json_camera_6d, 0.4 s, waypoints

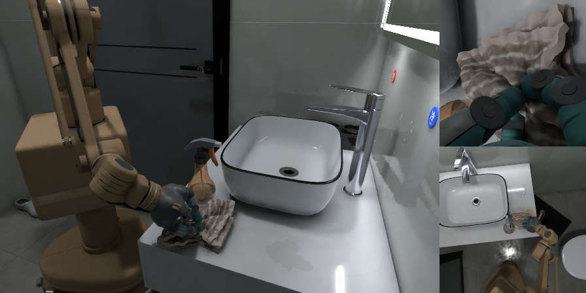R -55 172 666, 73 49 48, -61 77 15, 9, tips 0 1 112, 18 11 118, -19 11 119. Camera 480, 0 -90 -43
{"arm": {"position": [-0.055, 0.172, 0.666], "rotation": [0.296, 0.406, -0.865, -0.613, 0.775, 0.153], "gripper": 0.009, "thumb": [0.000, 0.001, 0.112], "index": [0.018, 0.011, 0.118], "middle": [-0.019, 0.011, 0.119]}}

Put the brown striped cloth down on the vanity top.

{"arm": {"position": [-0.055, 0.164, 0.662], "rotation": [0.300, 0.406, -0.863, -0.614, 0.775, 0.152], "gripper": 0.084, "thumb": [0.000, -0.050, 0.123], "index": [0.051, 0.029, 0.120], "middle": [-0.051, 0.029, 0.120]}}
